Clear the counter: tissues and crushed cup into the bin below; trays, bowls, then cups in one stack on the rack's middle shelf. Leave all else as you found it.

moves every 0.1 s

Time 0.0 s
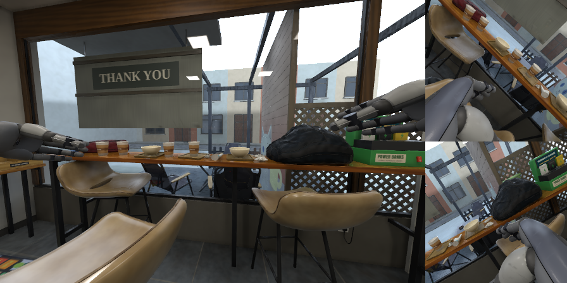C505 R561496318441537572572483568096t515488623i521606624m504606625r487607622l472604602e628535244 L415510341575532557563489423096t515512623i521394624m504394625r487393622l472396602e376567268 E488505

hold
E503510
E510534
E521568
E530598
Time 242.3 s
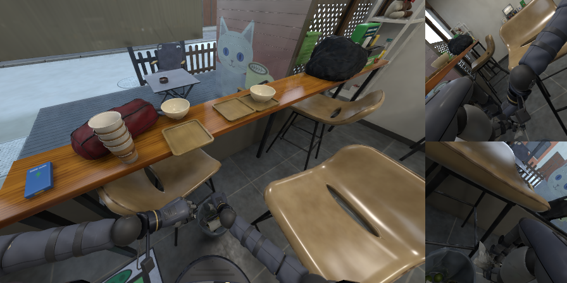C545 R501699327495599516471483594013t514524626i522551626m504553627r488547622l472549609e568633243 L480645295535592520421540453003t517468624i520456624m504446626r487449621l472451609e370586253 E500545

R500527500e498522500 L500527500e501524499
R500523500e499521500 L500524500e501523499
R500520500e500521500 L500521499e500521500
R500520500e500521500 L501519499e500521500
R500521500e500521500 L501520500e500521500
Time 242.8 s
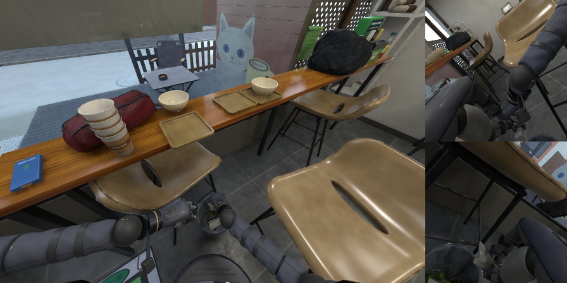C545 R501700327495599516471483594013t514524626i522551626m504553627r488547622l472549609e567633243 L480646295535592520421540453003t517468624i520456624m504446626r487449621l472451609e370587253 E500545

R500521500e500521500 L500521500e500521500
R500520500e500521500 L500521500e500520500
R500521500e500521500 L500521500e500521500
R500520500e500521500 L500520500e500521500
R500521500e500521500 L500522500e500521500
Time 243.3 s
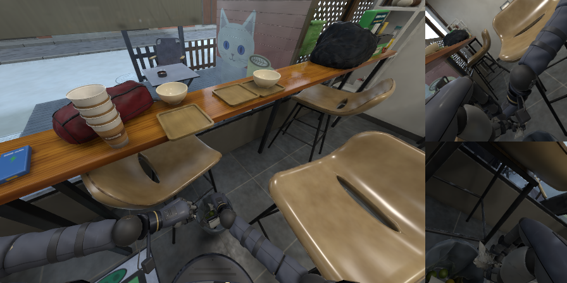C545 R501699327495599516471483594013t514524626i522551626m504553627r488547622l472549609e567633243 L480646295535592520421540453003t517468624i520456624m504446626r487449621l472451609e370587253 E500545

R500520500e500521500 L500521500e500521500
R500520500e500521500 L500520500e500520500
R500521500e500521500 L500520500e500521500
R500521500e500521500 L500520500e500521500
R500521500e500521500 L500521500e500521500
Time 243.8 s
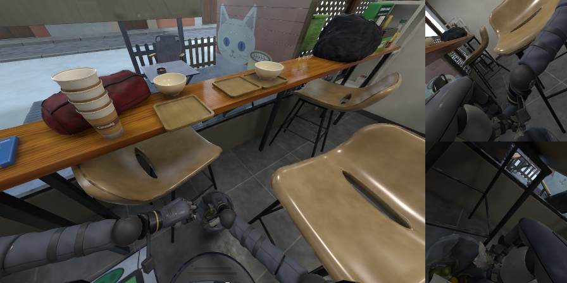C545 R501700327495599516471483594013t514524626i522551626m504553627r488547622l472549609e567633243 L480646295535592520421540453003t517468624i520456624m504446626r487449621l472451609e370587253 E500545

R500520500e500521500 L500520500e500520500
R500520500e500521500 L500521500e500521500
R500520500e500521500 L500521499e500521500
R500521499e500521500 L500521499e500521500
R500521499e500521500 L500521500e500521500
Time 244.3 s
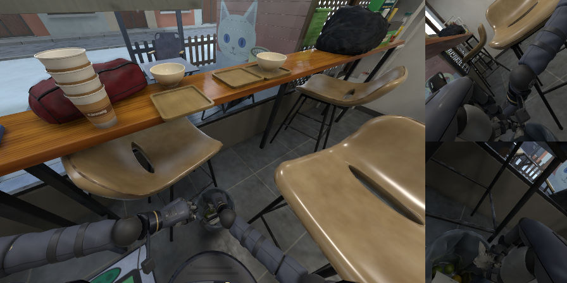C545 R501700327495599516471483594013t514524626i522551626m504553627r488547622l472549609e567633243 L480646295535592520421540453003t517468624i520456624m504446626r487449621l472451609e370587253 E500545

R500520500e500521500 L500520500e500521501
R500521500e500521500 L501521500e500521500
R500520500e500521500 L500520500e500520500
R500520500e500521500 L500520500e500520500
R500520500e500521500 L500520500e500520500
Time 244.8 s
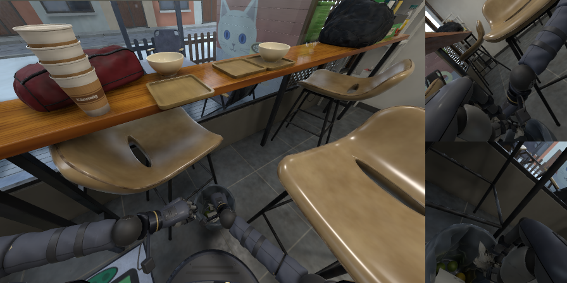C545 R501699327495599516471483594013t514524626i522551626m504553627r488547622l472549609e567633243 L480646295535592520421540453003t517468624i520456624m504446626r487449621l472451609e370587253 E500545

R500519500e501521500 L500519500e500520500
R500515500e503521500 L500515500e499518501
R500510500e502515500 L500510500e499513501
R500506500e501507500 L500506500e500507501
Re500502500
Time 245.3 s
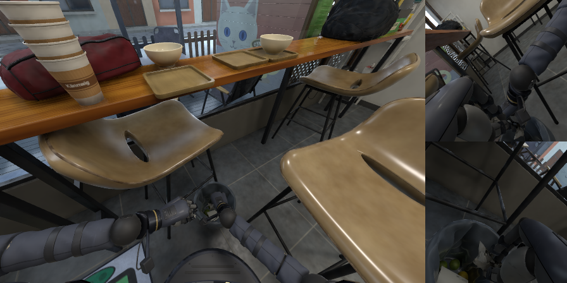C545 R501697327495599516471483594013t514524626i522551626m504553627r488547622l472549609e568634243 L480644295535592520421540453003t517468624i520456624m504446626r487449621l472451609e370587253 E500545

hold
hold
R502508506
R504515513
R505517516
R505516515
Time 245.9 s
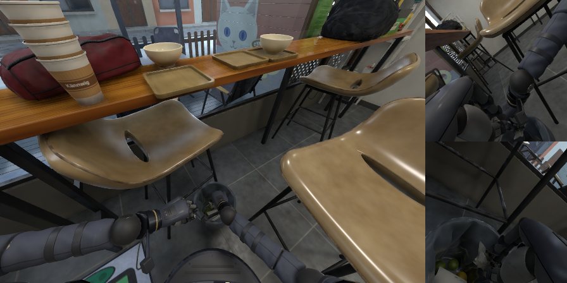C545 R502702332495599516471483594013t514524626i522551626m504553627r488547622l472549609e566634246 L480644295535592520421540453003t517468624i520456624m504446626r487449621l472451609e370587253 E500545

R505516515
R505516515
R505516515
R505515514500500501500
R503510509
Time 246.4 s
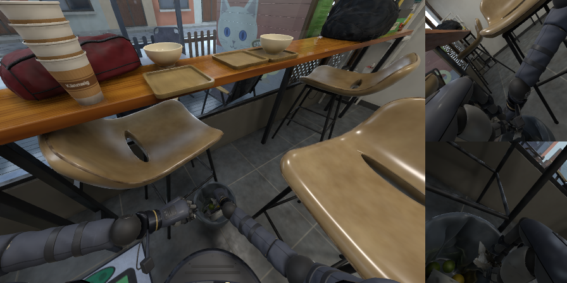C545 R505711340495599516471483594013t514524626i522551626m504553627r488547622l472549609e562633253 L480644295535592520421540453003t517468624i520456624m504446626r487449621l472451609e370587253 E500545

hold
hold
hold
hold
Rt501509498i500501500m500502499r499507501l498506501
Rt501500499i500514501m500515500r499519501l498516502
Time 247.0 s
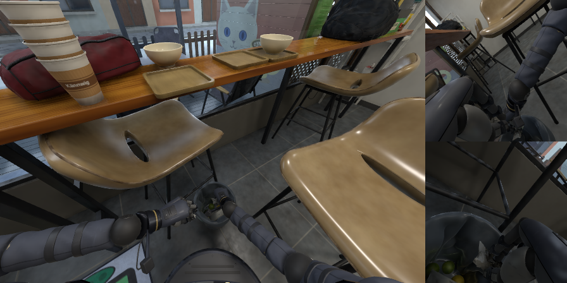C545 R505712340495599516471483594014t514525626i522553626m504556626r487551622l471553610e561633254 L480644295535592520421540453003t517468624i520456624m504446626r487449621l472451609e370587253 E500545

Rt501494499i499523500m500519500r499526500l500527500
Rt500491499i499521499m501514499r501518500l502521499
Ri499514498m500511498r501508499
Rt500497500i500505499m500506499r500506499l501505499
Rm500503500
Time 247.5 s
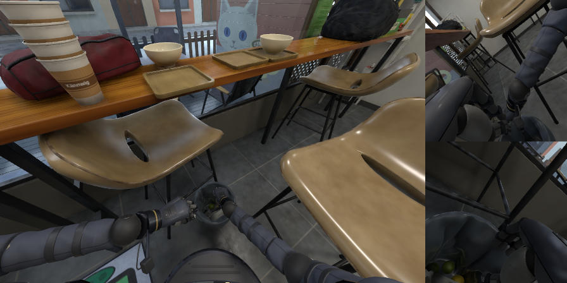C545 R505712340495599516471483594044t515517625i521576625m504576625r487575622l472578609e561633254 L480644295535592520421540453003t517468624i520456624m504446626r487449621l472451609e370587253 E500545

hold
Rr500501500
hold
hold
hold
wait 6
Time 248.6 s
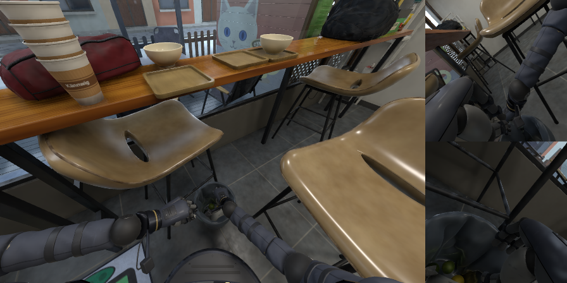C545 R505712340495599516471483594044t515517625i521576625m504576625r487577622l472579609e561633254 L480644295535592520421540453003t517468624i520456624m504446626r487449621l472451609e370587253 E500545

hold
R501500498
R503503489500503500500
R507506478501506500500
R511508466503509500500
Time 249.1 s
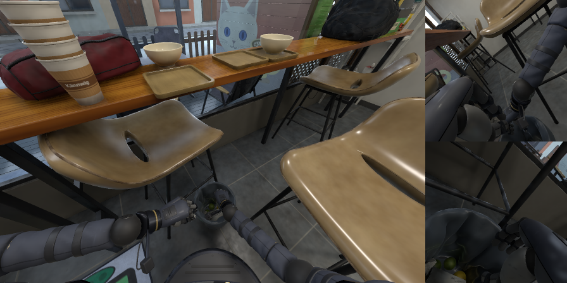C545 R506713336495599516475483595044t515517625i521576625m504576625r487577622l472579609e561634248 L480644295535592520421540453003t517468624i520456624m504446626r487449621l472451609e370587253 E500545

R515510457503511499500e491505447
R516511452503512500500e490501446
R516511453504513500500e497498454
R516512453504513500500e506496465
R514510457503512500500e507496472
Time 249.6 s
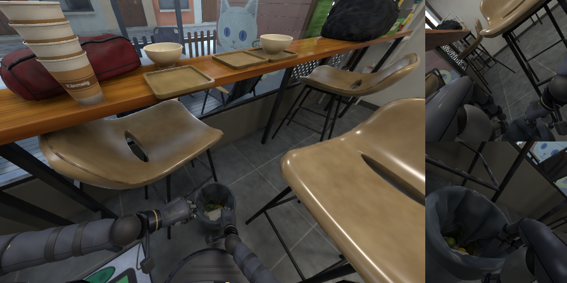C545 R515719312499597523496477597044t515517625i521576625m504576625r487577622l472579609e559635224 L480644295535592520421540453003t517468624i520456624m504446626r487449621l472451609e370587253 E500545

R509506473502507500500
hold
R500500500
hold
L501501501
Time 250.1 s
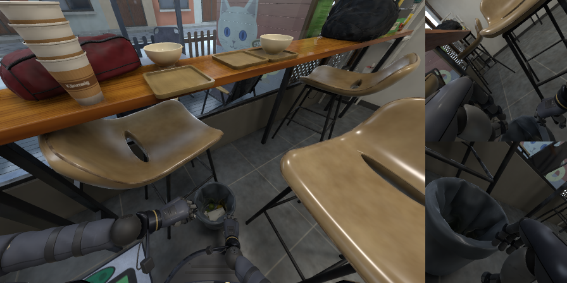C545 R517720305501597524502476597044t515517625i521576625m504576625r487577622l472579609e560634219 L480644295535592520421540453003t517468624i520456624m504446626r487449621l472451609e370587253 E500545

L505509506500498501500
L510518512499496501500
L512522514499495501500
L512523514499495501500
R500500500 L512522515499495501500
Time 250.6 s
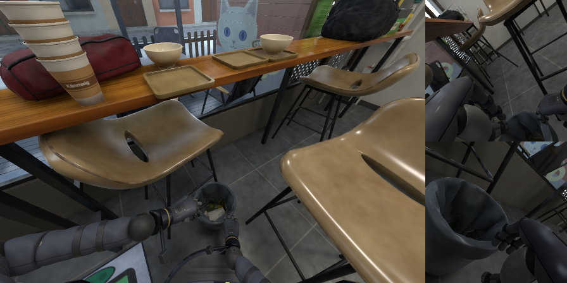C545 R517720305501597524502476597044t515517625i521576625m504576625r487577622l472579609e560634219 L485654301532592521424538447003t517468624i520456624m504446626r487449621l472451609e376597256 E500545

L513522515499495501500
L513522514499495502500
L512522514499495502500
L512522515499495501500
L512522515499495501500
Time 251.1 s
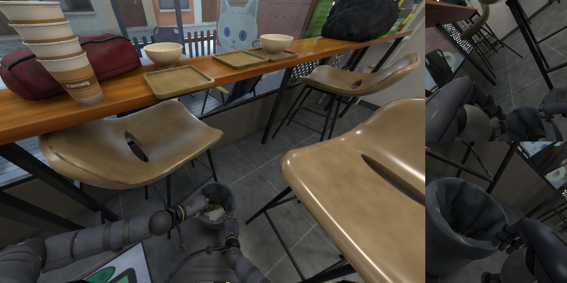C545 R517720305501597524502476597044t515517625i521576625m504576625r487577622l472579609e560634219 L492666309528594522429535439003t517468624i520456624m504446626r487449621l472451609e386608258 E500545

L512522515499495501500
L512522515499495501500e521516506
L512522515499495502500
L512521515499495502500
L512521514499495501500
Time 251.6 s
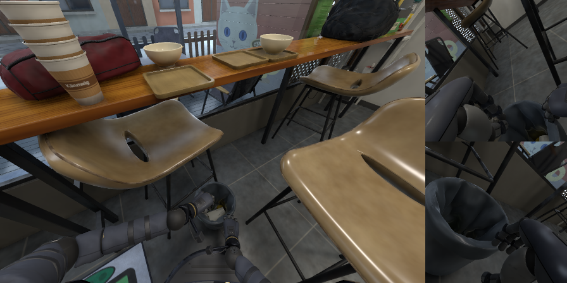C545 R517720305501597524502476597044t515517625i521576625m504576625r487577622l472579609e560634219 L498678317523595522434532432003t517468624i520456624m504446626r487449621l472451609e398617261 E500545

L512522514499495501500
L512522514499495501500
L512522515499495501500
L512522515500495502500
L513522514499495502500
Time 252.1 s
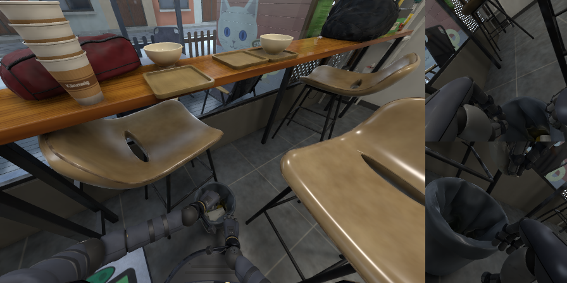C545 R517720305501597524502476597044t515517625i521576625m504576625r487577622l472579609e560634219 L504690325519596522439529426003t517468624i520456624m504446626r487449621l472451609e411624262 E500545

L512522514499495501500
L512521515499495501500
L512522515499495501500t499494499m500504499
L513521516499495501500t499493498e531505505
L512522514499495502500t499492498i500502499e532504505
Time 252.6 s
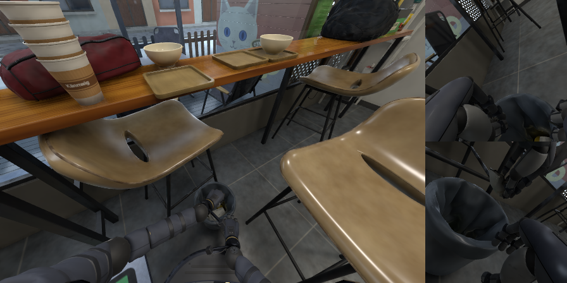C545 R517720305501597524502476597044t515517625i521576625m504576625r487577622l472579609e560634219 L511702333515597521446526420002t517467624i520455624m503446627r487449621l472451609e427629263 E500545

L512521515500495502500m501505498e535504504
L512522515500495501500
L511520514499495501500
L507513508
hold
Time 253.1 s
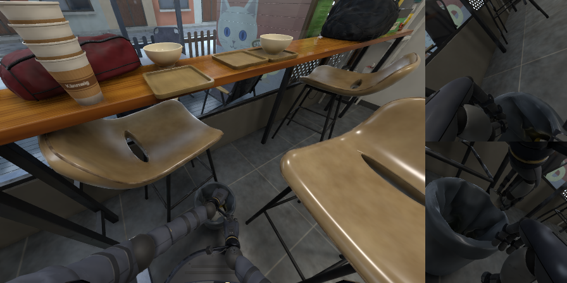C545 R517720305501597524502476597044t515517625i521576625m504576625r487577622l472579609e560634219 L516712340512597520451523416001t517467624i521455624m504446627r487448622l472451609e445630265 E500545

Li500501500m500504498
Lt498496499
hold
L500500500
Lt498497499i500498501m500501499r500498500l499497500
Lt498504500i501487503m500492500r500491501l498488501
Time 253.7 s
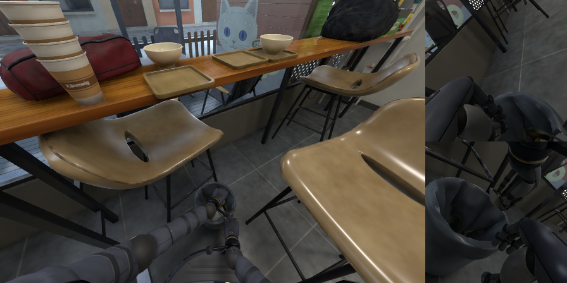C545 R517720305501597524502476597044t515517625i521576625m504576625r487577622l472579609e560634219 L516712340512597521451524416002t517467624i521454624m504446626r487448622l472451609e445630265 E500545

Lt498513500i501477503m500482500r500481501l499476501
Lt498515500i500473502m500479500r500479500l501476500
Lt499511500i499481498m500486499r501485499
Li499490498l502492499
hold
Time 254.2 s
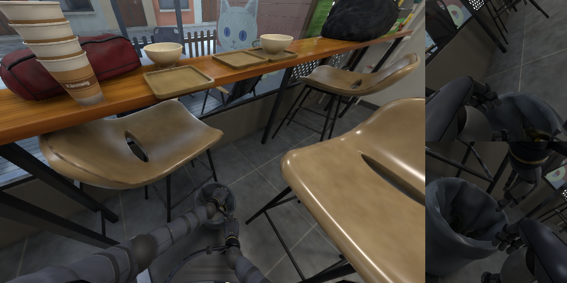C545 R517720305501597524502476597044t515517625i521576625m504576625r487577622l472579609e560634219 L516712340512597521451524416042t515482624i521426626m504424626r488424622l472423610e445630265 E500545

Lr500499500
hold
hold
hold
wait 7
L500499499
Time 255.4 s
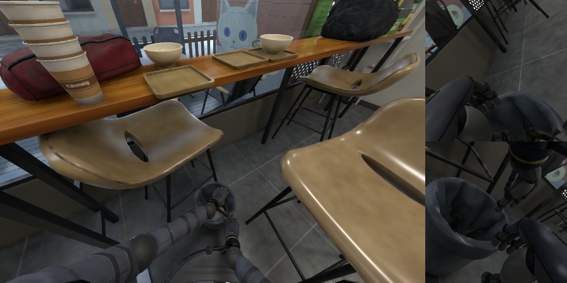C545 R517720305501597524502476597044t515517625i521576625m504576625r487577622l472579609e560634219 L516712340512597521451524416044t515483624i521424626m504424625r488423622l473421610e445630265 E500545

L501497498
L503486494
L508467487
L511454480
L512450477
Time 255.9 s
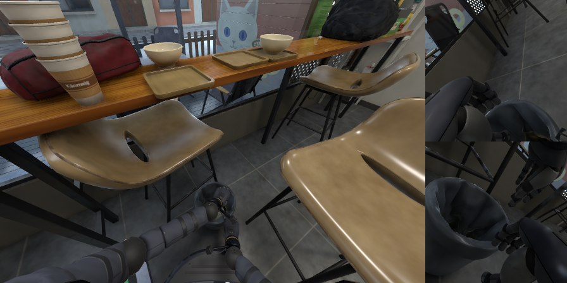C545 R517720305501597524502476597044t515517625i521576625m504576625r487577622l472579609e560634219 L519699334512597521451524416044t515483624i521424626m504424625r488423622l473421610e437630263 E500545

L509462482e486499497
L504482491
L501496499
hold
hold
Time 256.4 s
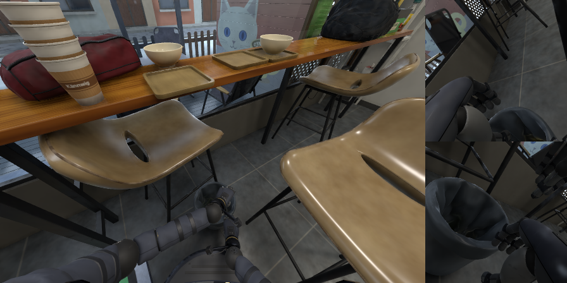C545 R517720305501597524502476597044t515517625i521576625m504576625r487577622l472579609e560634219 L521689330512597521451524416044t515483624i521424626m504424625r488423622l473421610e433630262 E500545

hold
hold
R500498500 L500498500
R500494500e500495500 L500494500e500494501
R500490500e499489500 L500489500e500489500
R500486500e499485501 L500485500e501485500
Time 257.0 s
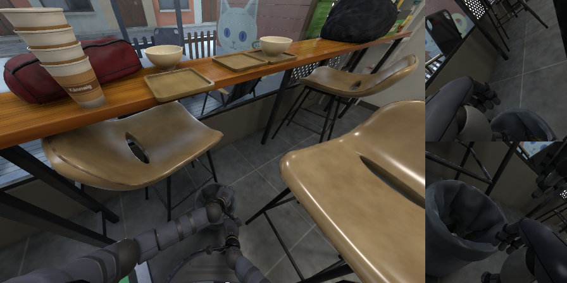C545 R517720305501597524502476597044t515517625i521576625m504576625r487577622l472579609e560635219 L521689330512597521451524416044t515483624i521424626m504424625r488423622l473421610e433631263 E500545

R500482500e500482500 L500482500e501482500
R500478500e501479499 L500479500e500479500
R500475499e501478498 L500475500e499478501
R500475500e501478497 L500475500e499478501
R500476500e500479498 L500476500e499479500
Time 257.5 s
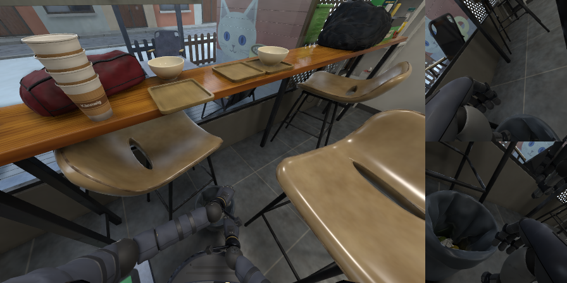C545 R517719305501597524502476597044t515517625i521576625m504576625r487577622l472579609e560635218 L521688330512597521451524416044t515483624i521424626m504424625r488423622l473421610e433631263 E500545

R500478500e500479499 L499479500e500479500
R500479500e500479500 L499479500e500479500
R500479500e500479501 L500479500e500479500
R500479500e500479500 L500479500e500479500
R500480500e500479501 L500480500e501479500
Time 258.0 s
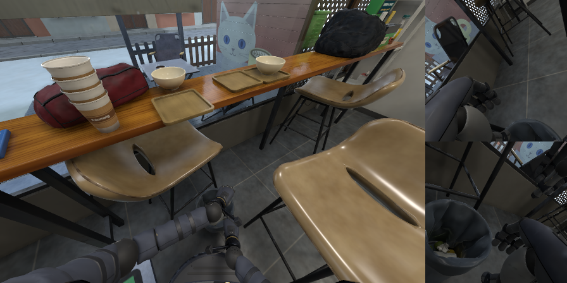C545 R517719305501597524502476597044t515517625i521576625m504576625r487577622l472579609e560635218 L521687330512597521451524416044t515483624i521424626m504424625r488423622l473421610e433631263 E500545

R500479500e500479500 L500479500e500479500
R500479500e500479500 L500479500e501479500
R500479500e500479500 L500479500e500479500
R500479500e500479500 L500480500e500479500
R500480500e500479501 L500480500e501479500
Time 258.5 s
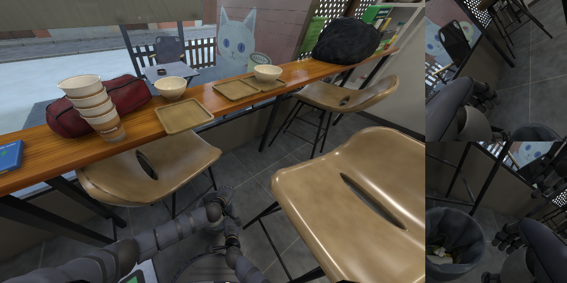C545 R517719305501597524502476597044t515517625i521576625m504576625r487577622l472579609e560635218 L521688330512597521451524416044t515483624i521424626m504424625r488423622l473421610e433631263 E500545

R500479500e500479500 L500479500e500479500
R500479500e500479500 L500479499e500479500
R500479500e500479500 L500479499e500479500
R500479500e500479500 L500478500e500479500
R500480500e500479500 L500479500e501479500
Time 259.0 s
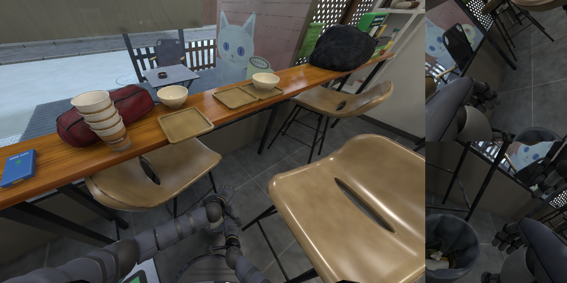C545 R517719305501597524502476597044t515517625i521576625m504576625r487577622l472579609e560635218 L521687330512597521451524416044t515483624i521424626m504424625r488423622l473421610e433631263 E500545

R500478500e500479499 L500479500e500479500
R500478500e500479500 L500479500e500479500
R500480500e500479500 L500479500e501479500
R500480500e500479501 L500480500e500479500
R500479500e500479500 L500480500e501479500
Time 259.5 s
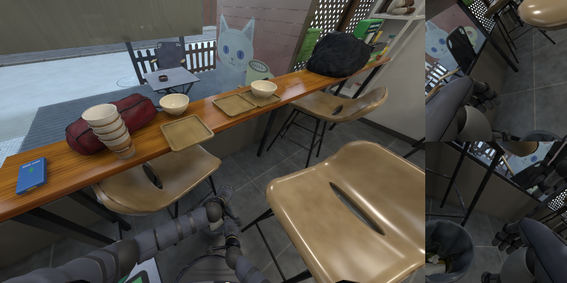C545 R517719305501597524502476597044t515517625i521576625m504576625r487577622l472579609e560635218 L521688330512597521451524416044t515483624i521424626m504424625r488423622l473421610e433631263 E500545

R500479500e500479500 L500479500e500479500
R500480500e500479500 L500479500e500479500
R500480500e500479501 L500480500e500479500
R500482500e499479502 L500482500e501479500
R500485500e498480503 L500485500e502480499
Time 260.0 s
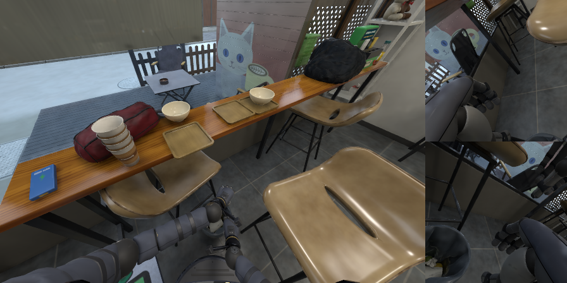C545 R517720305501597524502476597044t515517625i521576625m504576625r487577622l472579609e560635218 L521689330512597521451524416044t515483624i521424626m504424625r488423622l473421610e433631263 E500545

R500489500e499486502 L500489500e502486499
R500494500e500493501 L500494500e501493500
hold
R500499500
L500499500
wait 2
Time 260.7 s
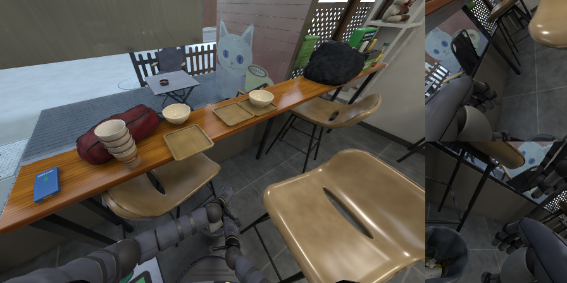C545 R517721305501597524502476597044t515517625i521576625m504576625r487577622l472579609e560634219 L521689330512597521451524416044t515483624i521424626m504424625r488423622l473421610e433630262 E500545

R506481505501499500500t500502500i500498500m500498500r500495500l500495500e518499500 L491479499500498500500t500506500i500493500m500494500r500494500l500494500
R511464509t500506499e531496496 L481458497501497500500t500514500i500485500m500485500r500485500l500489499
R513456510501498500500t500504500i500497500m500497500r500497500l500497500e529495493 L477450496501497499500t500522500i500478500m500480500r500481501l500484496
R513457510501498500500t500503500i500499500m500499500r500499500l500499500e522494491 L477451496501497499500t501521499i500480499m500477499r500480500l500484494
R514456512501498500500t500506499i500496500m500498500 L477450497501497500500t500516498m500484500l500488495
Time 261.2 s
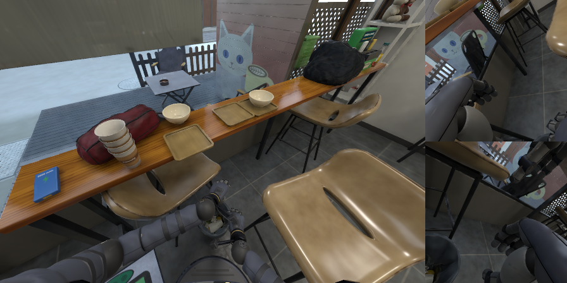C545 R522704309500597526500474597037t515521625i521573625m504573625r487573622l472574609e571632217 L512670328512597523456525414088t515505625i521401626m504402626r488402623l473404606e422628262 E500545

R513457512501498500500t500501500i500499500m500499500 L478450497501498500500i500493499r500491499
R513457512501498500500t500505499i500497499m500498499 L479451499501497500500t500503499e480491507
R514457512501498500500t500498500i500499500m500499500 L479451500501497500500l499498499
R514457512501498501500i500500501 L479451503501497500500
R513457513502498501500i500501501e525492512 L480451505501497500500
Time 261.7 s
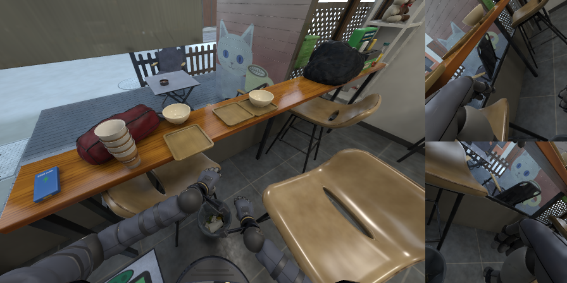C545 R530680315499596528497472596032t515524624i521571625m504572625r487572622l472574609e584628218 L500644328511596525460528412096t515512623i521396625m504393626r487394622l472397603e412623265 E500545

R513458514502498500500e524492516 L481451507501497500500
R513458515501498500500e522492518 L482451509501498499500
R513458516501498500500e520492519 L483451512501498499500
R513459517501498500500e520492520 L484451513501497500500
R513459518501498500500e519491522 L484451515501497500500
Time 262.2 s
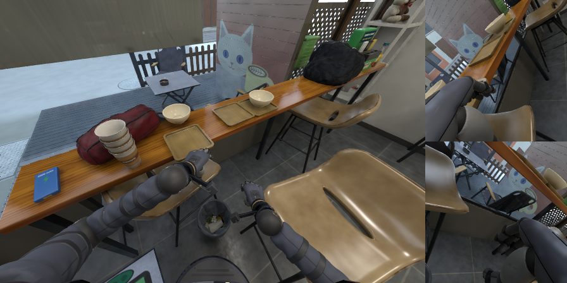C545 R537658324498595530493470595034t515523624i521571626m504572625r487572622l472574609e596624228 L491617333511595528465530411096t515512623i521396625m504393626r487394622l472396602e409616276 E500545

R513459518501498500500e518490524 L485451517501498500500
R513459519501498500500 L485452518501498500500
R513460519501498500500 L483453518501497500500
R513459519502498500500 L480455517501497499500
R512459518502498500500 L477458516501497499500
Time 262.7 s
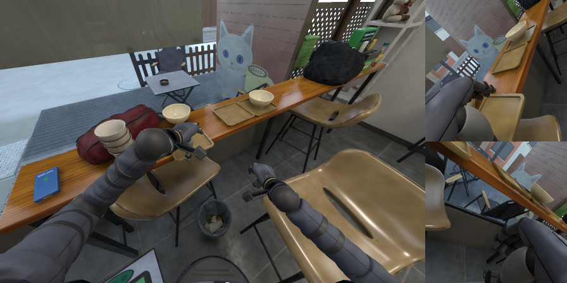C545 R544636334496595532490468594034t515523624i521571626m504572625r487572622l472574609e605619241 L481592342510595530469532410096t515512623i521396625m504393626r487394622l472396602e408605289 E500545

R511459518501498500500 L473462514501497500500
R511458518501498500500 L470465513501498500500
R511458517501498500500e512482528 L466469512501498500500
R511458517501498501500 L462473510502497500500
R511458517 L458477509502497499500
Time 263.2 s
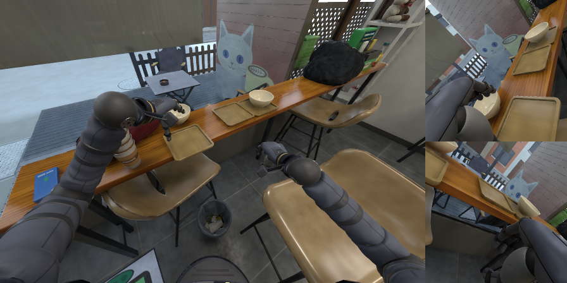C545 R550614343495594534486466593034t515523624i521571626m504572625r487572622l472574609e611610255 L464574349509594533474534410096t515512623i521396625m504393626r487394622l472396602e401595292 E500545

R510458516501498500500 L454479507501497499500
R509457516502498500500 L451483506501498500500
R509457516502498500500 L449485505501498500500
R509457516 L448486505501497500500
R509457516501498500500 L447486505501497500500
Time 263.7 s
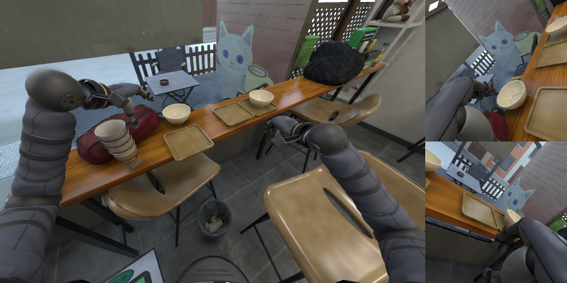C545 R555591352494593536483464592034t515523624i521571626m504572625r487572622l472574609e613601269 L438565353508593535478536409096t515512623i521396625m504393626r487394622l472396602e387590284 E500545

R509457516 L448486505501498500500
R509460515501498500500 L452487504501498499500
R506475509 L470492502501498500500
L489497501
R501500500
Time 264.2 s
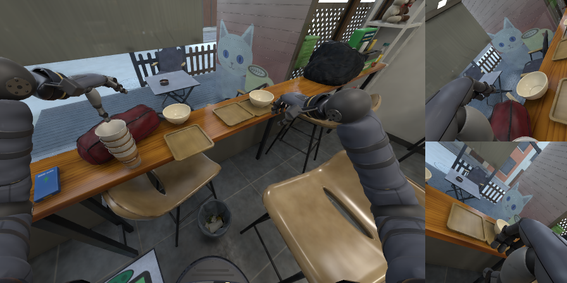C545 R558575358493593536480463591034t515523624i521571626m504572625r487572622l472574609e613593279 L419560355508593536481537409096t515512623i521396625m504393626r487394622l472396602e380586276 E500545

hold
hold
hold
hold
R499500500
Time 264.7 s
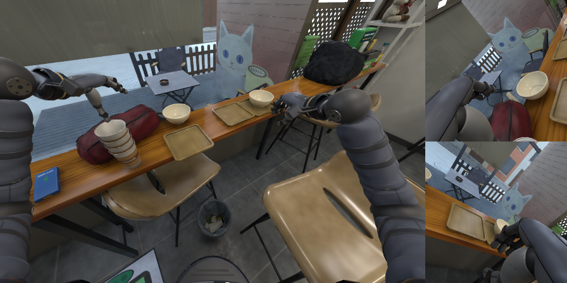C545 R558575358493593537481463591034t515523624i521571626m504572625r487572622l472574609e613593279 L419560355507593536481537409096t515512623i521396625m504393626r487394622l472396602e380586276 E500545

hold
hold
hold
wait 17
B500500499
B498500491
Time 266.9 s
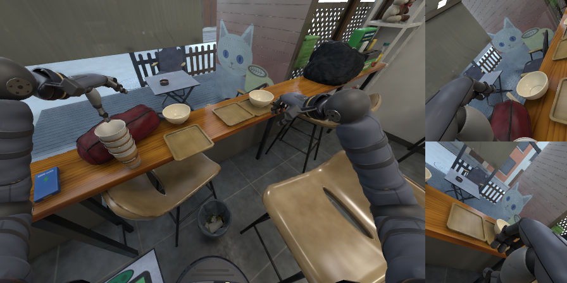C545 R558575358493593537481463591034t515523624i521571626m504572625r487572622l472574609e612593279 L419560355507593536481537409096t515512623i521396625m504393626r487394622l472396602e380586276 E500545

B494500476
R501500498 L502499499 B489500457
R503499497 B485501440
R504499497 L504498498 B483501429
B482501424
